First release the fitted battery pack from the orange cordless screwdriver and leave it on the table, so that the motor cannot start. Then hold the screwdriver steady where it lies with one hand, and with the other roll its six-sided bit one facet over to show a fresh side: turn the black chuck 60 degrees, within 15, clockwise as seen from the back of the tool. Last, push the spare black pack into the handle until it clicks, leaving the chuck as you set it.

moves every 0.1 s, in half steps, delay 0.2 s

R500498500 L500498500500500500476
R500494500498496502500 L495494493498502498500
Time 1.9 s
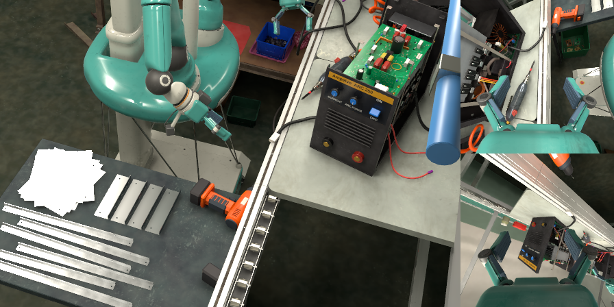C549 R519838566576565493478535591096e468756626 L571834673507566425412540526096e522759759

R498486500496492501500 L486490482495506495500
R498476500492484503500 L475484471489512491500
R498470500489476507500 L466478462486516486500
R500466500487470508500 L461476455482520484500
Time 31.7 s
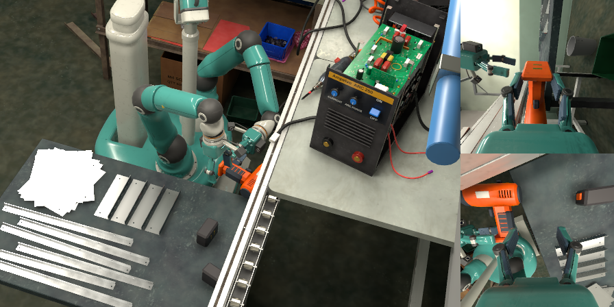C549 R521891578514598490445499417072e460867620 L529914604444501417499600502053e539876710

R538512567507502507500
R525516543505500505500
R511512522
hold
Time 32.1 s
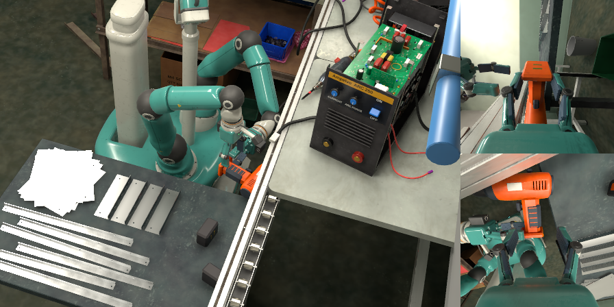C549 R529894592508600494443499418072e463867617 L529914605444501417499600502053e539876710

hold
hold
R502514500
R504534500
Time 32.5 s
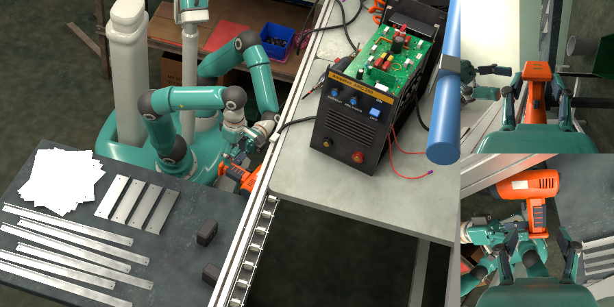C549 R530895593507600495444500417072e464867617 L529914605444501417499600502053e539876710

R504552500
R504560499500498500500
R504554499
R502540498
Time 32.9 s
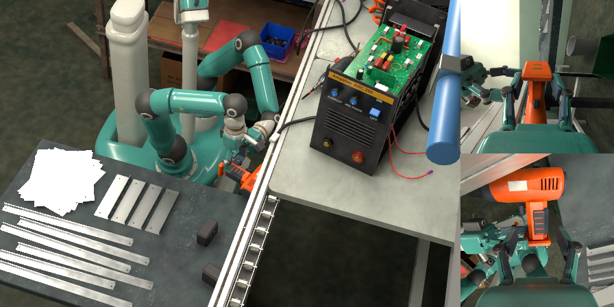C549 R531905593507600495444500417072e461867618 L529914605444501417499600502053e539876710

R500528500
R500520500
R500510500
R500502500
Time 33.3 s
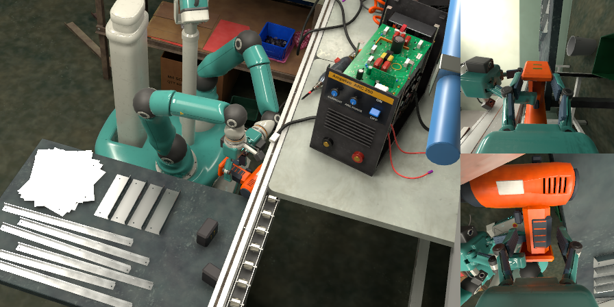C549 R531913593507600495444500417072e460867618 L529914605444501417499600502053e539876710

hold
R500496502500500500460
R500496502500500500460
R498498500500500500460
R498498500500500500460
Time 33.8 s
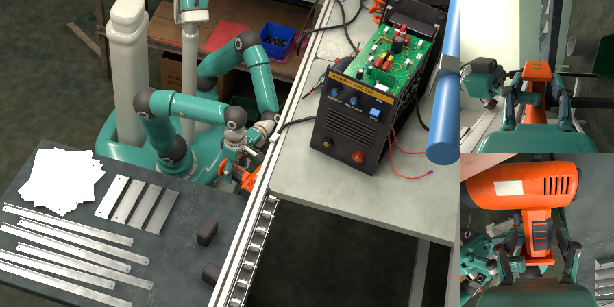C549 R531914593507600495444500417071e460867619 L529914605444501417499600502053e539876710

R500496500500500500460
R500496502500500500460
R500498502500500500490
R500498502500500500490
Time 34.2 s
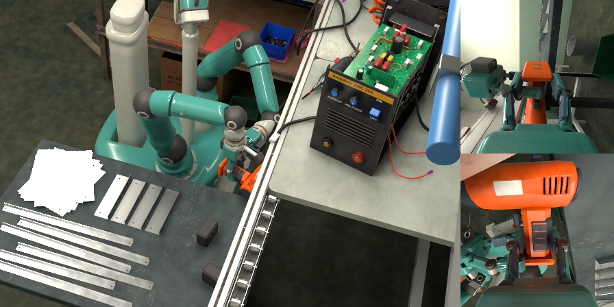C549 R531914593507600495444500417042e460867619 L529914605444501417499600502053e539876710

R500496500500500500490
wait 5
L498494500497500496518
hold
hold
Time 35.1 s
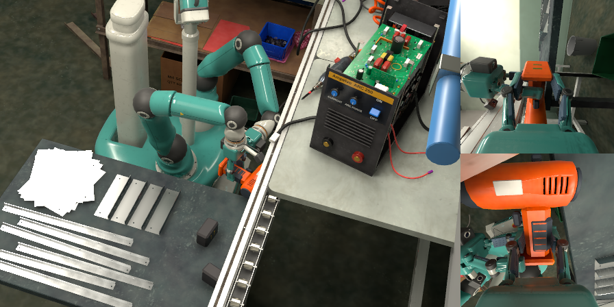C549 R531914593507600495445500417042e460867619 L529914605444500417499600501053e539876710

hold
hold
hold
L505500509502500502500
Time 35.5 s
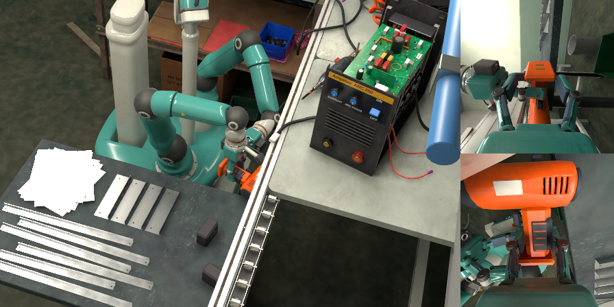C549 R531914593506600495444499417041e461867618 L529913604444500417500600500072e539876710

L512500520501498504500
L524498535503494508500
L536498553506490515500
R498488500 L546496564510486519480
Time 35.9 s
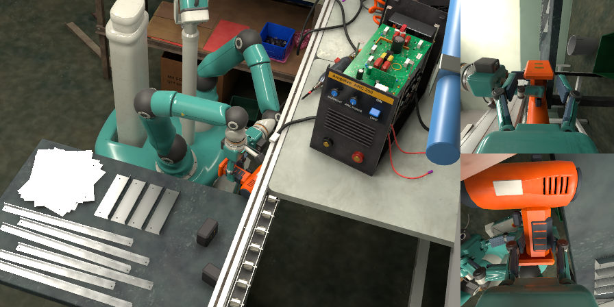C549 R531914593506600495444499417041e461867618 L531914607445500417498600501072e540875714

R496480498500498496500 L550498569511484522500
R493474489499494496500 L552498569511484524500
R489474476498490498500 L554500565511484526500
R482476464498484498500 L552502537513484526500
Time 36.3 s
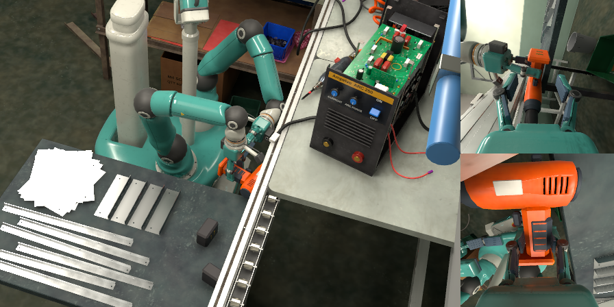C549 R531912592507600496446500416041e460867619 L541914621454498411483598507063e541872727

R478484451500478496500 L547504492513484526500
R473496442500476498500 L532504452511484524500
R475506442498476498500 L511504429509484521500
R478510449498478498500 L497500431508488515500
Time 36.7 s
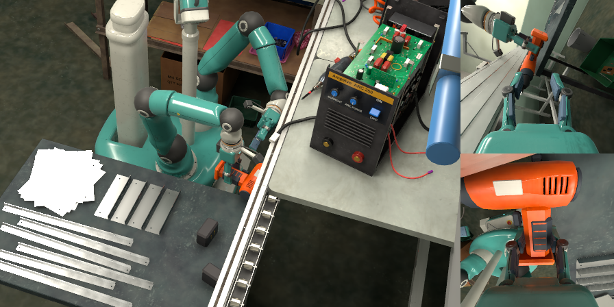C549 R527910583508600497458500409041e462866620 L552915625466498406463592512052e542873729

R483508460498484498500 L493498447505492511500
R489506472498490498500 L494496469
R491506479498492498500 L498496488502498502500
R494502487
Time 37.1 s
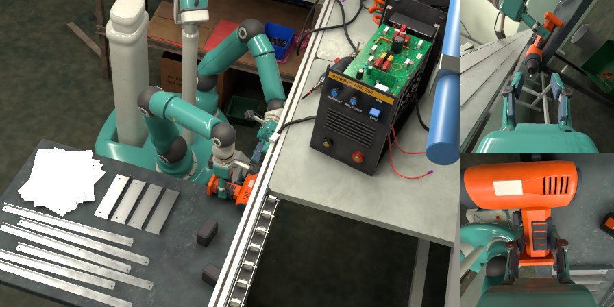C549 R523913573508600497471500404041e464866620 L552916612473500404452587513052e541874721

R497498494
R498496498500500498500
hold
R500494502
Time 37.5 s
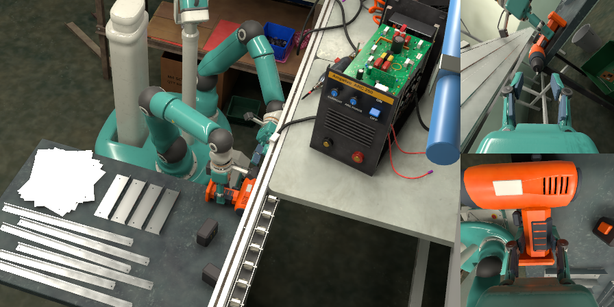C549 R522914570509600497474500403042e464866620 L552915611474500403452586513052e541874721

L497498494
L491496479
L486496464
L484496452
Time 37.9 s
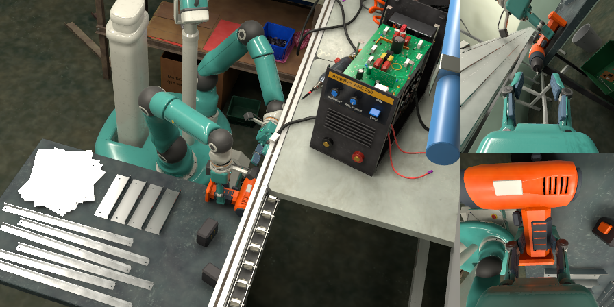C549 R522914570508600497474499403041e464866620 L551915610474500403452586513052e541874719

L486498452
L487498460
L492496471
L493496477
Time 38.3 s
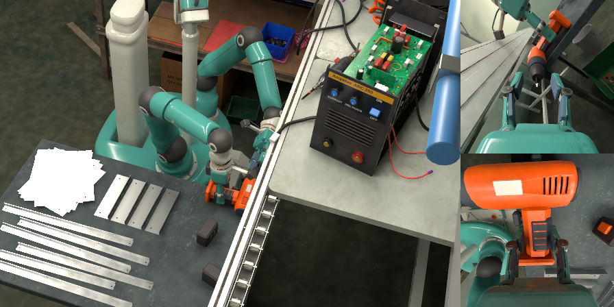C549 R522914570508600497474500403041e464866620 L548915600474500404452586514052e540876712

L494498483
hold
hold
hold
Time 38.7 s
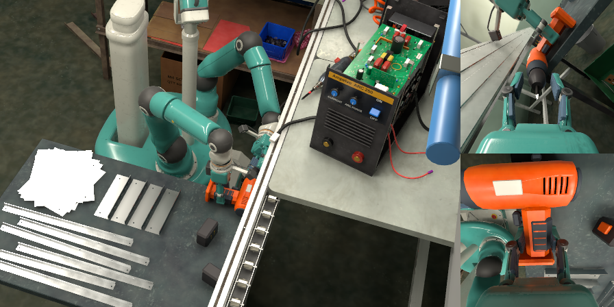C549 R522914570508600497474500403041e464866620 L547915596474500404452586513052e540877709

L500496502500500500460
L500496502500500500460
L500498500500500500460
L500498500
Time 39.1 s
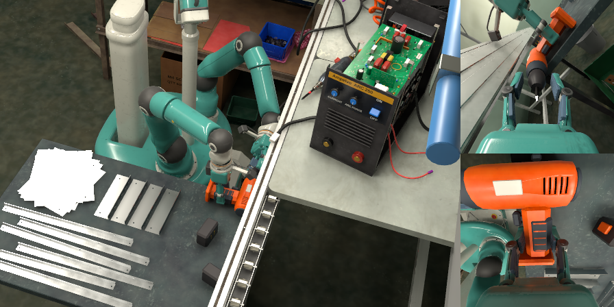C549 R522914570508600497474500403041e464866620 L547915596474500403452586513052e540877709

L500498500498500500460
L500496500498500500465
hold
hold
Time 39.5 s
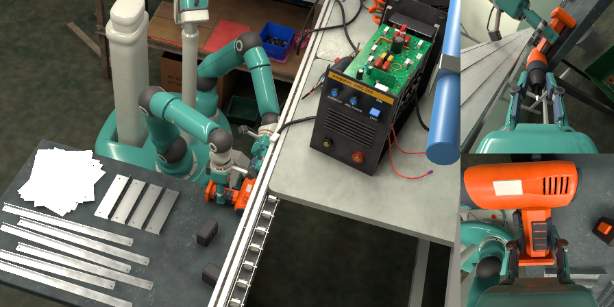C549 R522914570508600497474499403041e464866620 L547915596474500404452587513032e540877709

hold
hold
L500496500503498508500
L500496500504498517500
L500498500507500523500
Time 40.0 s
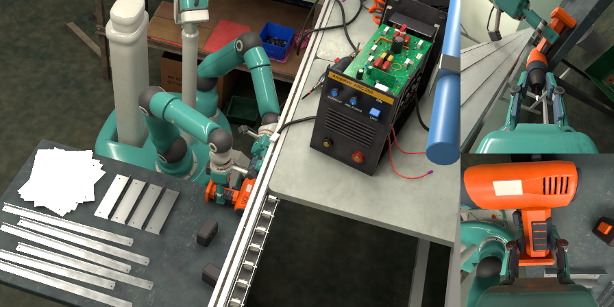C549 R522914570508600497474500403041e464866620 L547915596474500403450585514032e540877709

L500498500508500529500
L500498500508500533500
L498498500508498533500
L498498500508498531500
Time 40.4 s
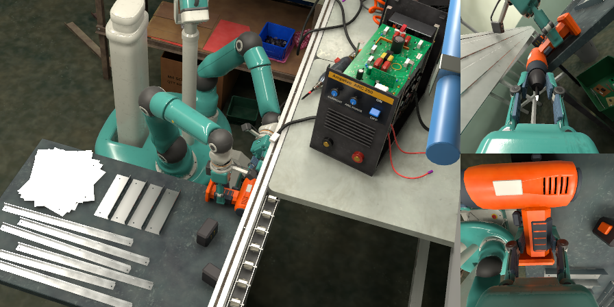C549 R522914570508600497474499403041e464866620 L547915596474500404433572518032e540877709

L498498500510500532500
L500498500510500533500
L498498500510500533500
L498498500508500531500
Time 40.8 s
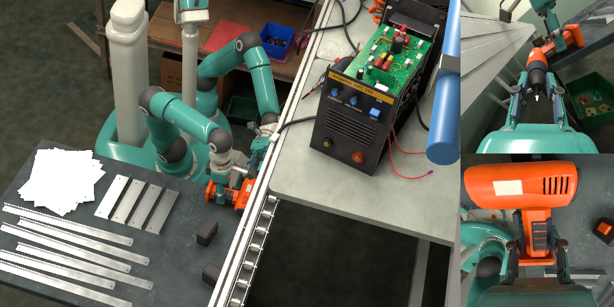C549 R522914570508600497474499403041e464866620 L547915596474500403418552522032e540877709

L498498500508500531500
L498498500510500532500
L498498500510500532500
L498498500510500532500
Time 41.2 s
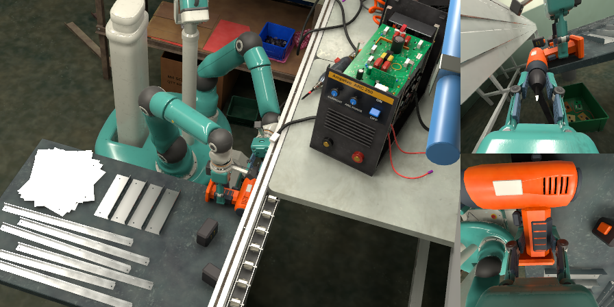C549 R522914570508600497475499403041e464866620 L547915596474500403408529525032e540877709

L498500500508500531500
L498500502507500527500
L498498502505500521500
L498498500505500511500
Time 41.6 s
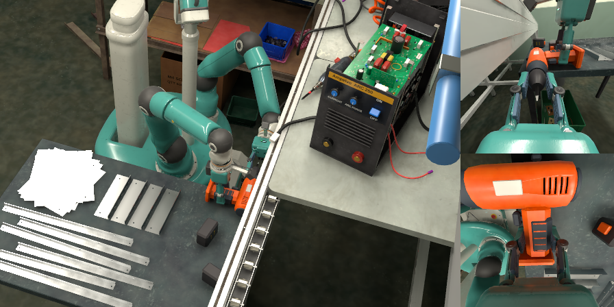C549 R522914570508600497475499403041e464866620 L547915596474499403404505526032e540877709

hold
hold
L498498500
L498496500500500500516
hold
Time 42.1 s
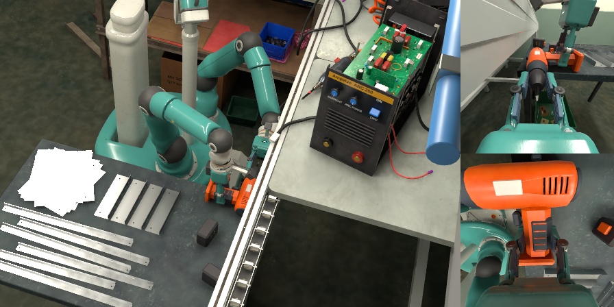C549 R522914570508600497475499403041e464866620 L547915596474500403403500526032e540877709

hold
hold
L502496502
L504498515
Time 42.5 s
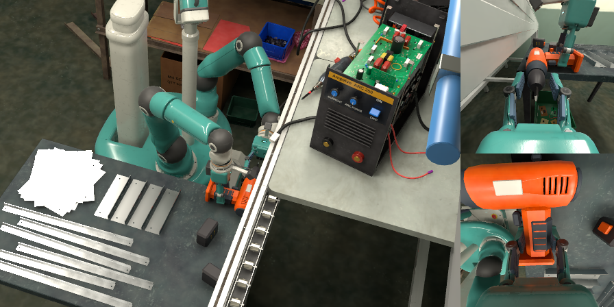C549 R522914570508600497474500403041e464866620 L547915596474500403403500526048e540877709

L504498529
L500496546
R500496498 L497496560
R497494494500506498500 L484498565
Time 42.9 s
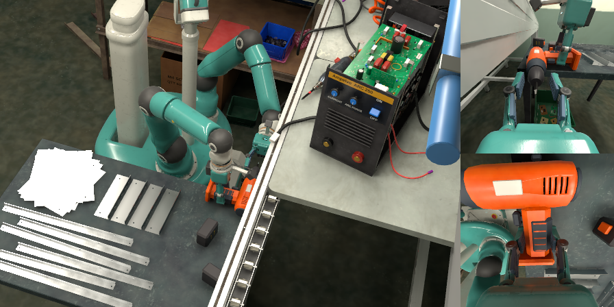C549 R522914570508600497474500403041e464866620 L548915602474500403403500526048e540875714

R494494487500512500500 L472498559
R490494481500516500500 L468496544
R491496479500520498500 L474498531
R491496479500520498500 L484498514
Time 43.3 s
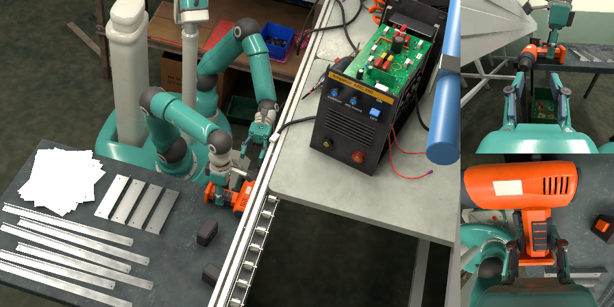C549 R521914568508600497468500405041e465866619 L543915614475499403403500525048e537871723

R490494481500520500500
R492494481500516500500 L498498500
R492500483500514500530
hold
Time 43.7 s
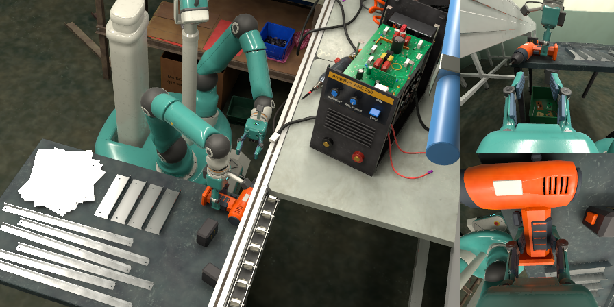C549 R519914563507600496455500411041e467866618 L541915616474500403403500526048e536870725

hold
R500498500
hold
hold
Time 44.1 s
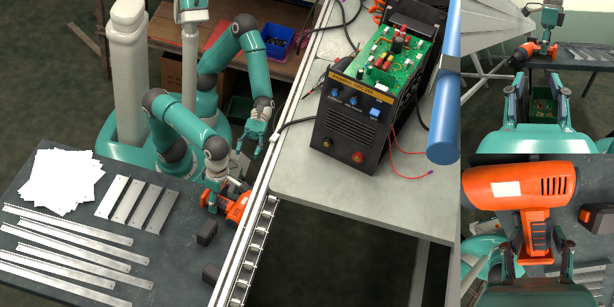C549 R518914562507600496452500412071e467866618 L541915616474500403403500526048e536870725

hold
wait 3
R498482502498500498500
R496464498497502496500
R492446481495502491500
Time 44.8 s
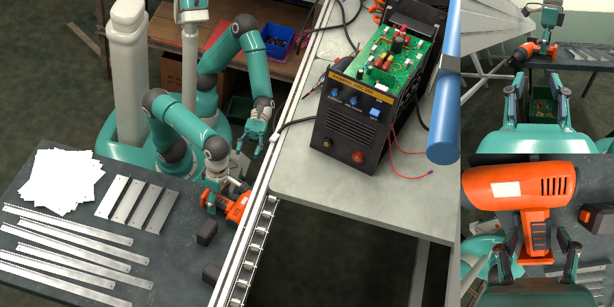C549 R518913562508600495452500412072e467866618 L541915616474500403403500526048e536870725

R491442461494502487500
R486454434490504485500
R485472413488506482500
R484486403486506480500
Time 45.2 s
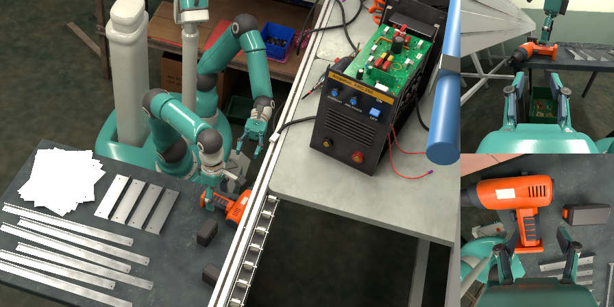C549 R517904556515598491450500413072e467866618 L541915616474500403403500526048e536870725

R486492402487504478500
R486494402485504478500
R484496401484506480500
R484496401486506480500
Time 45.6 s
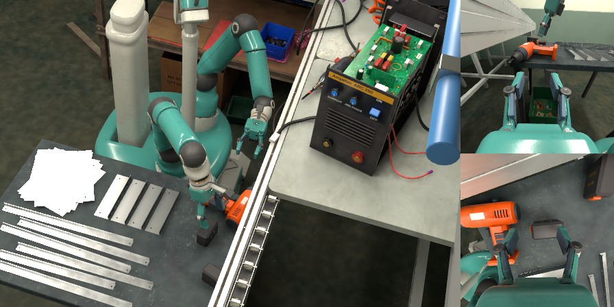C549 R514901535529594482447500415072e472868611 L541915616474500403403500526048e536870725

R486498402486506480500
R486496405488506482500
R486494416490504487500
R490494432493502491500
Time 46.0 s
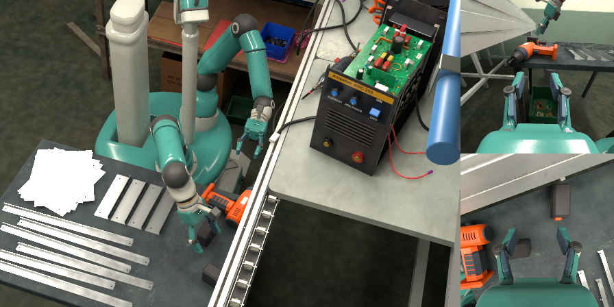C549 R510900512543585471443500418072e476878594 L541915616474500403403500526048e536870725

R496492455495502493500
R497492477
hold
hold
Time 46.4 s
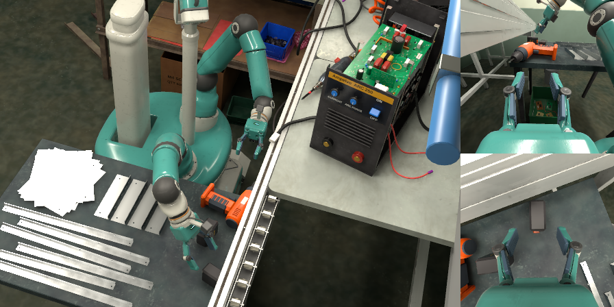C549 R509899501547582467442500418072e478889581 L541915616474500403403500526048e536870725

hold
R507510495
R516526488
R522540483
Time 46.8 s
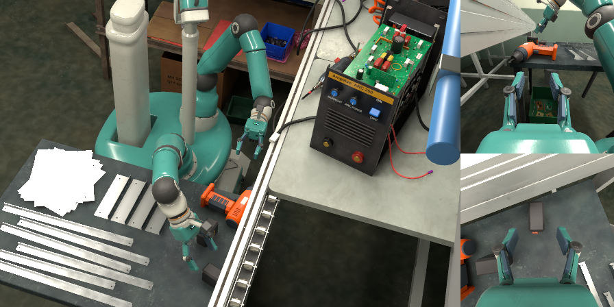C549 R509900501547582467442500418072e478889582 L541915616474500403403500526048e536870725

R527544479500502500500
R523538481
R518530486
R513522490
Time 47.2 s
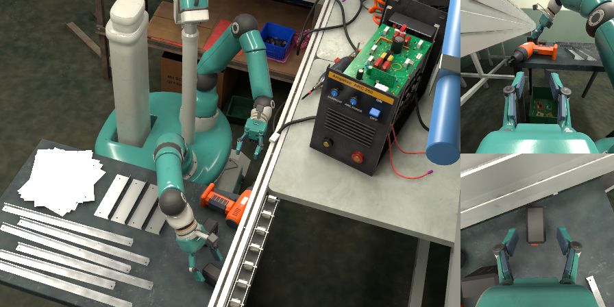C549 R514909497546582467442500419072e479888582 L541915616474500403403500526048e536870725

R509516493
R504508497
hold
hold
